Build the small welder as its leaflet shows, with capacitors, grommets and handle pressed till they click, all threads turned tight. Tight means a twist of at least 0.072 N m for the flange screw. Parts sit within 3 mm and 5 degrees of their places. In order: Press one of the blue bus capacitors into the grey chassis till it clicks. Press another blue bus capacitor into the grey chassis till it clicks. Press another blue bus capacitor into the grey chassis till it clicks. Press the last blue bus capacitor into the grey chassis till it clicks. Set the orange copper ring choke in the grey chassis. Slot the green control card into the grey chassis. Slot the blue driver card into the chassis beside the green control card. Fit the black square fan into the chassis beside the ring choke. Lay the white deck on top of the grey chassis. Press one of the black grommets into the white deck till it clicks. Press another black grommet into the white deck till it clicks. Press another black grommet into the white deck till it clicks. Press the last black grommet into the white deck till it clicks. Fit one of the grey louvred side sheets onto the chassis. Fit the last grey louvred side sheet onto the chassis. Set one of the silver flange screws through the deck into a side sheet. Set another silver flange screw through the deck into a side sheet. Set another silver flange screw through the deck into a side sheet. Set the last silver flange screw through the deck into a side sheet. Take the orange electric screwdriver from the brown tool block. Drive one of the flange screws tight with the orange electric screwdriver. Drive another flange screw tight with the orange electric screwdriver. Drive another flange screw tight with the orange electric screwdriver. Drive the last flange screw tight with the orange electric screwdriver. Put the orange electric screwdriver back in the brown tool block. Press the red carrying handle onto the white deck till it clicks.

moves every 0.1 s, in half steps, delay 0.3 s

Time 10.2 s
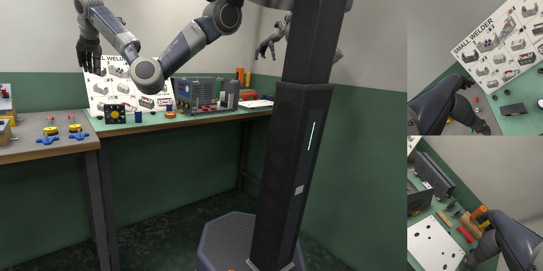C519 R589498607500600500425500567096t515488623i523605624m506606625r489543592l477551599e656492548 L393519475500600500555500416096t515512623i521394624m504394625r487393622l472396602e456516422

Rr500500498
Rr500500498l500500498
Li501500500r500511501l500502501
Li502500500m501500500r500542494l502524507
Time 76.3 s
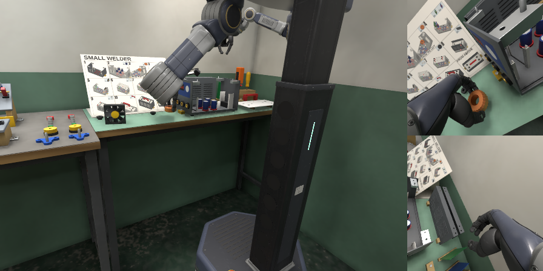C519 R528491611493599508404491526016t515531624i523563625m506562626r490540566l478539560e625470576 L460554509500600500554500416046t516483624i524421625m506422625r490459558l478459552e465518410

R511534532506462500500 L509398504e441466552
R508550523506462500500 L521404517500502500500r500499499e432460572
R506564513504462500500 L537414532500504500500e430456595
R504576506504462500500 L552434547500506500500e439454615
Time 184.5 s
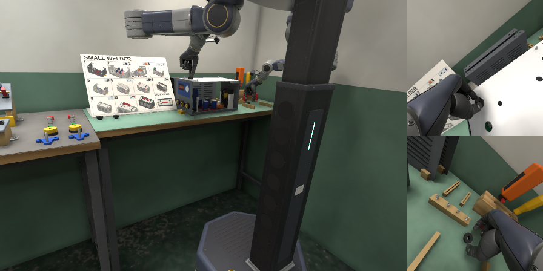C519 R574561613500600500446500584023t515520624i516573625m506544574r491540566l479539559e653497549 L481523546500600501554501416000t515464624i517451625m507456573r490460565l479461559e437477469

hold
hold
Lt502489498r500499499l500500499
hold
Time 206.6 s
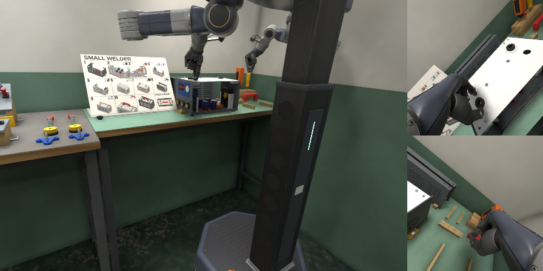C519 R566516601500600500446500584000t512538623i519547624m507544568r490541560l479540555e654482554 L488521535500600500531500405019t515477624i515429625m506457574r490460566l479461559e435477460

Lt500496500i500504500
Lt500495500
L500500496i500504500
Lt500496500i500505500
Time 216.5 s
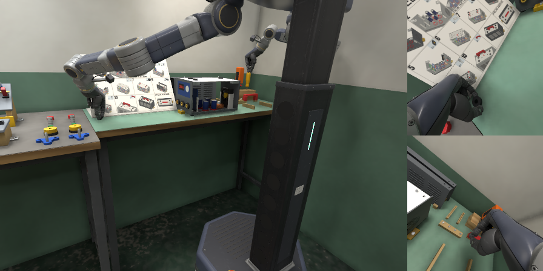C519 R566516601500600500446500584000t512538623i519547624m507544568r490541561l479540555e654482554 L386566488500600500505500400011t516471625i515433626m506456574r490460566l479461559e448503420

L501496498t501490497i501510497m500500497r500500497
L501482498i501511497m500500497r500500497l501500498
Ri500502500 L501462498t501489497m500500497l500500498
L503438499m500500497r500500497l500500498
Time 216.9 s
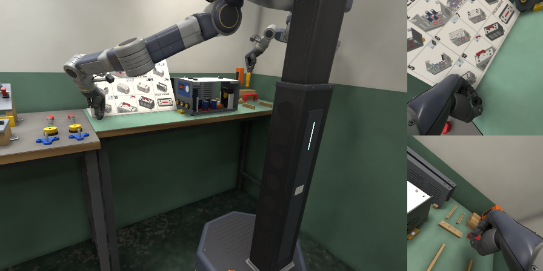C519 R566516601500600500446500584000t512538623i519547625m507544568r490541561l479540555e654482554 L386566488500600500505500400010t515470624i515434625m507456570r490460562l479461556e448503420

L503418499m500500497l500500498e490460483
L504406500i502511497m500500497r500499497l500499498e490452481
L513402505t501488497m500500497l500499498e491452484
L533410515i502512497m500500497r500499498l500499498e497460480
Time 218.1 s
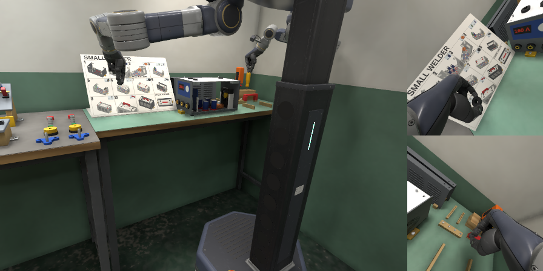C519 R566516601500600500446500584000t512538623i519547624m507544568r490541561l479540555e654482554 L413529501500600500505500400010t516470624i516435625m507455563r490458556l478458551e448486408

L592482545e484480517
L591482547e480482529
L593482548e476480533
L592482545e474478543
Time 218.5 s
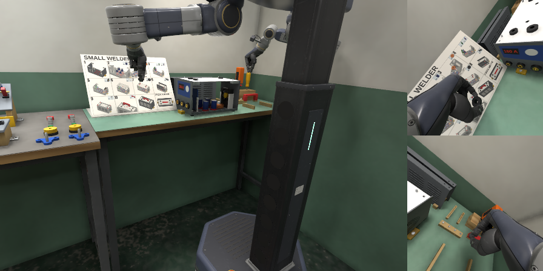C519 R566516601500600500446500584000t512538623i519547624m507544568r490541561l479540555e654482554 L433525512500600500505500400010t516470624i516435625m507455562r490458556l478458551e446482410

L592484545e471476555
L592482545
L592482545
L592482545
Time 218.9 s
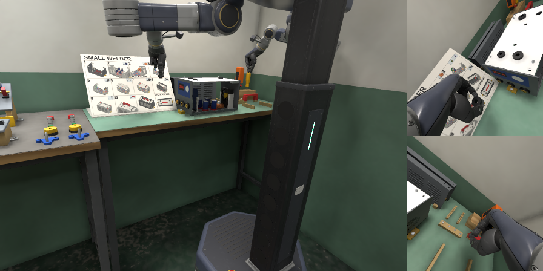C519 R566516601500600500446500584000t512538623i519547624m507544568r490541561l479540555e654482554 L453521522500600500505500400010t516470624i516435625m507455562r490458556l478458551e440477420

L592482545e478474597
L590482545e486470604
L592482545e493478609
L592482545e506480619
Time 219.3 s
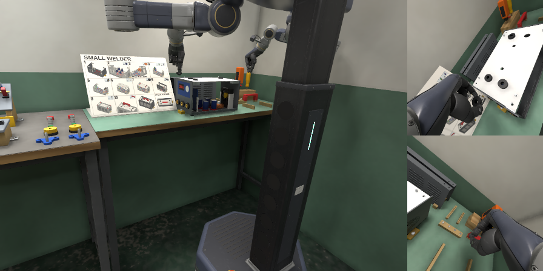C519 R566516601500600500446500584000t512538623i519547624m507544568r490541561l479540555e654482554 L473518533500600500505500400010t516470624i516435625m507455562r490458556l478458551e435472439

L592484545e515480618
L592482543e527478616
L591482543e537476612
L591482543e547478607
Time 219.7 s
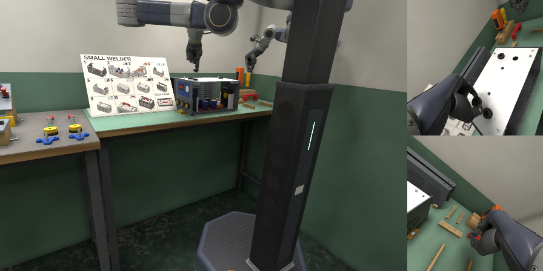C519 R566517601500600500446500584000t512538623i519547624m507544568r490541561l479540555e654482554 L494514543500600500505500400010t516470624i516435625m507455562r490458556l478458551e436467464

L590482545e556484602
L592482545e565488597
L589490542e565488584
L568522529
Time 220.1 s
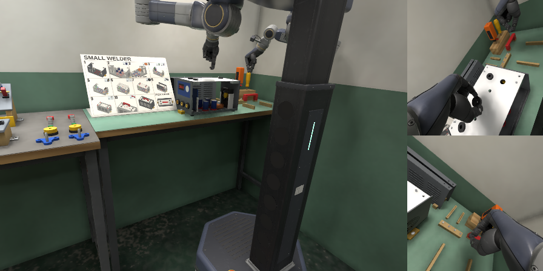C519 R567517601500600500446500584000t512538623i519547624m507544568r490541561l479540555e654482554 L516510555500600500505500400010t516470624i516435625m507455562r490458556l478458551e446462489

L542552519
L517554507503500499500
L503540499
L500526496
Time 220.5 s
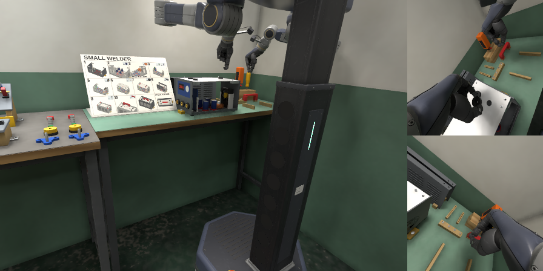C519 R567517601500600500446500584000t512538623i519547624m507544568r490541561l479540555e654482554 L529515562500600500505500400010t516470624i516435625m507455562r490458556l478458551e458463503

L500518496e500504500
hold
L499502497
L499502497
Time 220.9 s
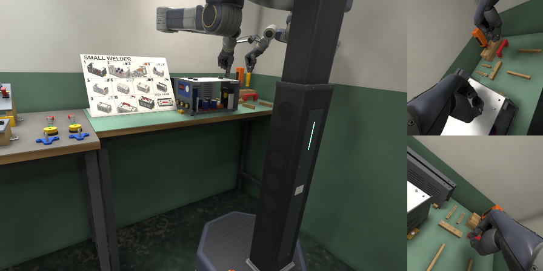C519 R566517601500600500446500584000t512538623i519547624m507544568r490541561l479540555e654482554 L530522562500600500505500400010t516470624i516435625m507455562r490458556l478458551e458467504

hold
hold
hold
hold
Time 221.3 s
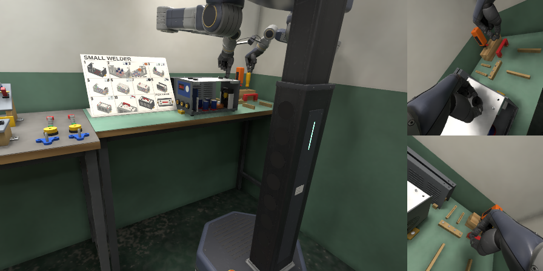C519 R567516601500600500446500584000t512538623i519547624m507544568r490541561l479540555e654482554 L530523562500600501505501400010t516470624i516435625m507455562r490458556l478458551e458467504

hold
hold
L498498495
Ri500502500
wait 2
L500500496
L499500493497500501500
L498502495
L499504497500500500500
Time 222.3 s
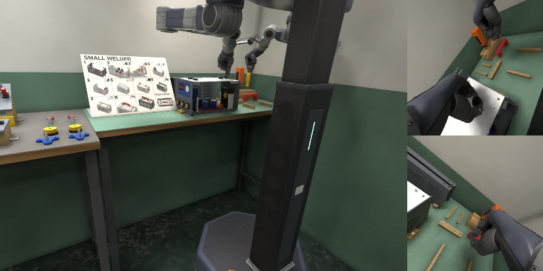C519 R567517601500600500446500584000t512538623i519547624m507544568r490541561l479540555e654482554 L529523562500600501505501400010t516470624i516435625m507455562r490458556l478458551e458467504

L500508496
L500508496
L499506497
L501504498t501490498i501510498
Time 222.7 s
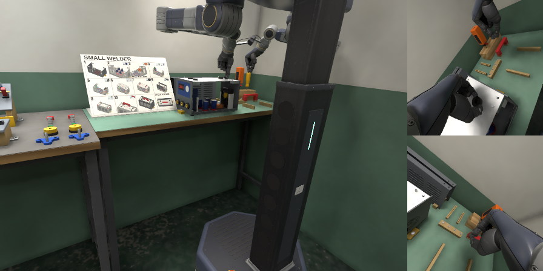C519 R567517601500600500446500584000t512538623i519547624m507544568r490541561l479540555e654482554 L529524561500600499505499400010t516470624i516435625m507455562r490458556l478458551e458468504

L499504497t500497499i500503499
Ri500503500 Lt500501500i500499500
Lt499502500i500498500
Lt499503500i500497500
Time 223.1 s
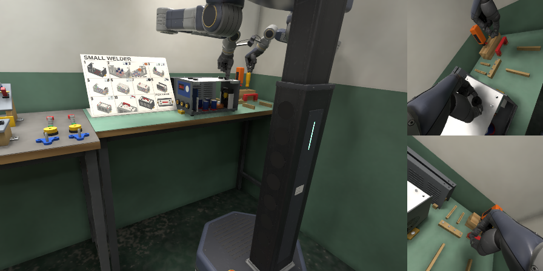C519 R567516601500600500446500584000t512538623i519547624m507544568r490541561l479540555e654482554 L529525561500600500505500400011t516471624i515434625m507455562r490458556l478458551e458468504

hold
Lt500502500
Lt500502500i500498500
hold
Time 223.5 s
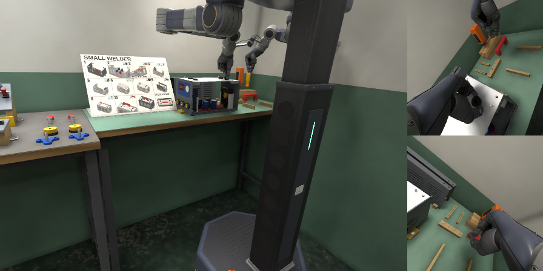C519 R567517601500600500446500584000t512538623i519547624m507544568r490541561l479540555e654482554 L529525561500600500505500400015t516473624i515432625m507455562r490458556l478458551e458468504

hold
Li500498500
hold
hold
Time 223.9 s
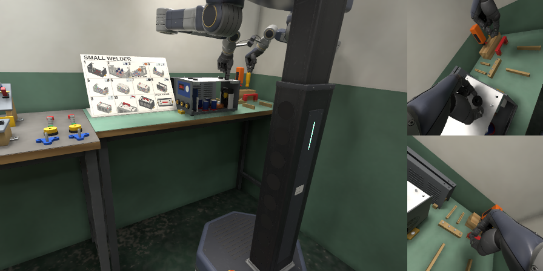C519 R567517601500600500446500584000t512538623i519547624m507544568r490541561l479540555e654482554 L529525561500600500505500400017t515475624i515431625m507455562r490458556l478458551e458468504

L501492498
L501484496i501500501
L500482496t500502500i500501500m500501504r500500503l501502502
L499484497i500501500m500502507r500501504l501503503
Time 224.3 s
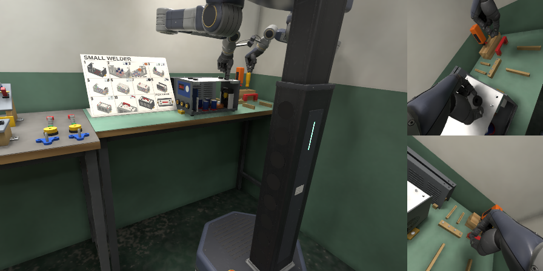C519 R567517601500600500446500584000t512538623i519547624m507544568r490541561l479540555e654482554 L529525561500600499505499400018t515475624i515429625m507455562r490458556l478458551e458468504

L499488497m500501508r501503504l500502505
Lt500496500i500502500m500500508r500502508l500501507
Li500503500
L499500497
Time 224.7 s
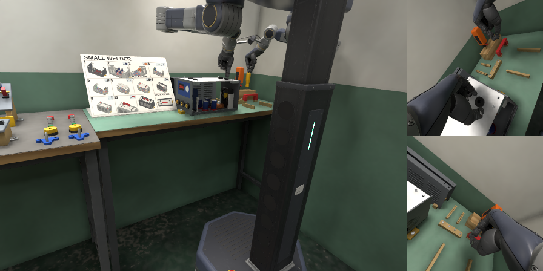C519 R567516601500600500446500584000t512538623i519547624m507544568r490541561l479540555e654482554 L529521561500600500505500400018t515477624i516430625m507457570r490460560l478461555e458467504

Lt499497500i499503500
L501500498t499497500
L501500498t500497500i500503500
Lt500497500i500503500
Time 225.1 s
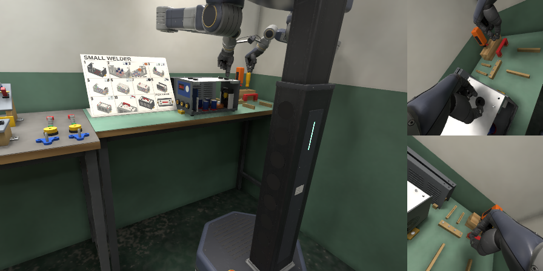C519 R567517601500600500446500584000t512538623i519547624m507544568r490541561l479540555e654482554 L529521561500600500505500400013t515472624i515433625m507456574r490460566l478461560e458467504

L499500497t500497500i500503500
Lt500497500i500503500
L498500499502500501500t500497500i500503500
Lt500497500i500503500
L501500498t500497500i500503500
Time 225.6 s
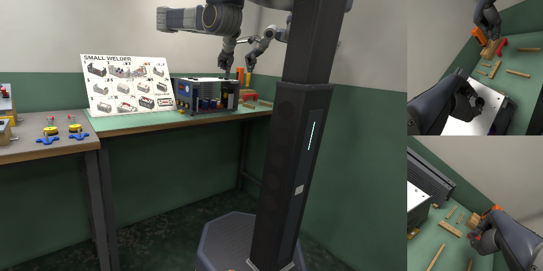C519 R567517601500600500446500584000t512538623i519547624m507544568r490541561l479540555e654482554 L529522561500600499505499400007t515468624i515436625m507456574r490460566l478461560e458467504

Lt500497500i500504500
L499504497t500497500
L499510497t500497500i501504500
L499512497t500497500i501504500
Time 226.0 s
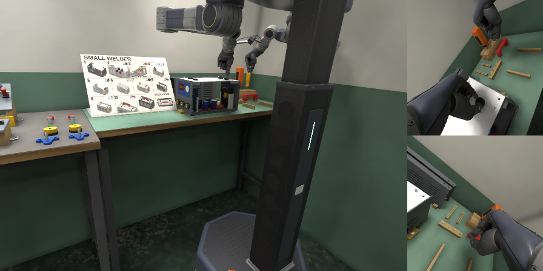C519 R567517601500600500446500584000t512538623i519547624m507544568r490541561l479540555e654482554 L529522562499600500505500400001t515464624i516440625m507456574r490460566l478461560e458467504

L498514495t500496500e500502500
L496520494t500495500i500505500
L495524496t500495500i500505500
L495530496498500499500
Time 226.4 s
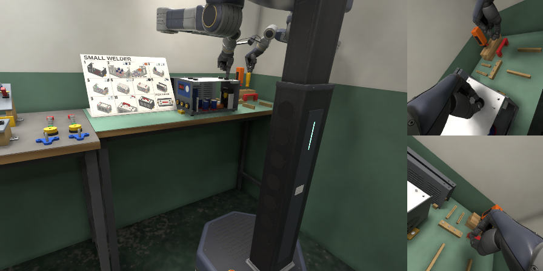C519 R567516601500600500446500584000t512538623i519547624m507544568r490541561l479540555e654482554 L529523562500600501505501400000t515463624i516443626m507456574r490460566l478461560e458468504

L493536495t501491497i502509497r500499499l501500499
Lt502486495i503514495m500500497r500500497l501500497
L493536501t502483494i503516493
Li502515494m500500497r500500497
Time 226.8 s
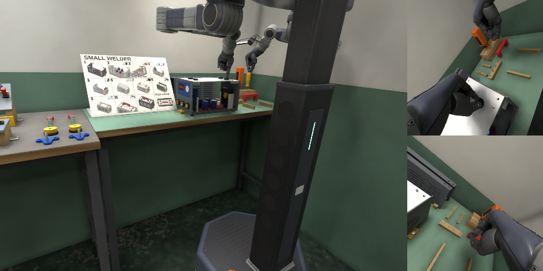C519 R567516600500600500446500584000t512538623i519547624m507544568r490541561l479540555e654482554 L530523561501600502505502400000t514459625i516447626m507456574r490460566l478461560e457468503

Lm500500497r500500497l501499497
L490532503m500500497
Ri500502500 L490518503m500500497r500500497
L493502501m500500497r500499497l500500498
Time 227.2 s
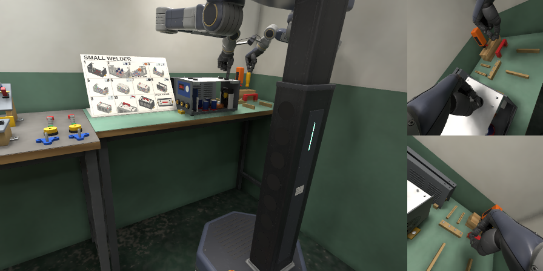C519 R567516600500600500446500584000t512538623i519547624m507544568r490541561l479540555e654482554 L530523561501600501505501400000t513458624i517449625m507456571r490460563l479461557e457468503

L495486502m500500497l500500498
L500474500m500500497r500499497l500500498e504480501
L502476494m500500497l500499498
Lr500499498
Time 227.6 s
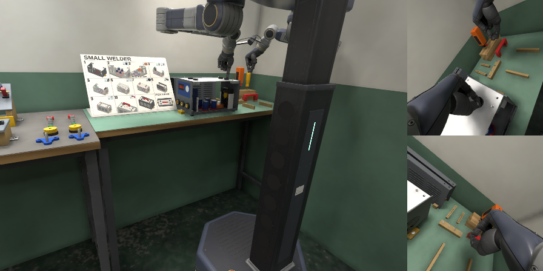C519 R567517601500600500446500584000t512538623i519547624m507544568r490541561l479540555e654482554 L529523562500600500505500400000t513458624i517449625m507456567r490460559l479460554e458468503

Lm500499498r500499499l500499499
Lr500499499l500499499
Lr499499499
Lt503489496i502511496m500499499l500499499
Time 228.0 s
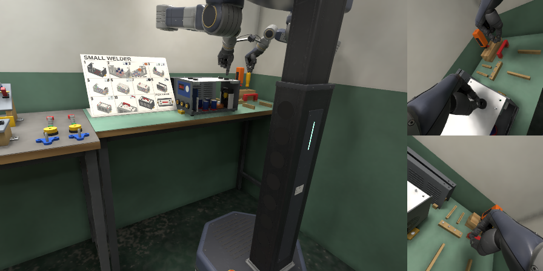C519 R567516601500600500446500584000t512538623i519547624m507544568r490541561l479540555e654482554 L529519561500600500505500400000t513457624i517449625m507456563r490459557l478459551e458465503

Lt502496499i501503499r500499499
Lt502497499m500501502r500500501l501501501
Ri500503500 L499500497t502497498i501503499m500501504r500500503l501501503
Lm500501504l501501503
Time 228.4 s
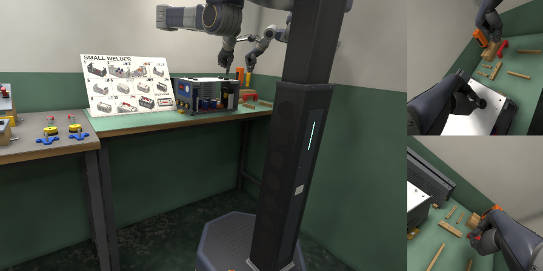C519 R566516601500600500446500584000t512538623i519547624m507544568r490541561l479540555e654482554 L529519562500600500505500400000t513458624i517448626m507454562r490458556l478458550e458465503

Lm500501503r500501503l500501503
hold
Lt501498500i500500499m500500501
Lt500510502i498486503m500500502r500500501
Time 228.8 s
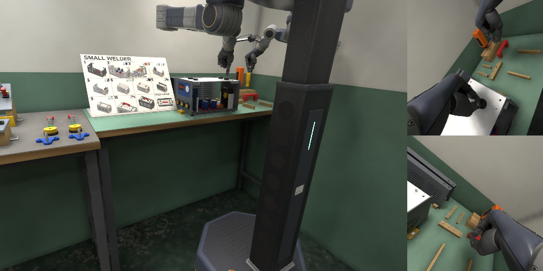C519 R567516601500600500446500584000t512538623i519547624m507544568r490541561l479540555e654482554 L529519562500600500505500400000t514459624i517448626m507456566r490458559l478459554e458465503

Lt499530503i498469503m500500504r500500502l501500501
Lt500544501i498457500m500500506r500501503l501500502
Lt501542498i500462496m499500505r500502504l500500502
Lt501529496
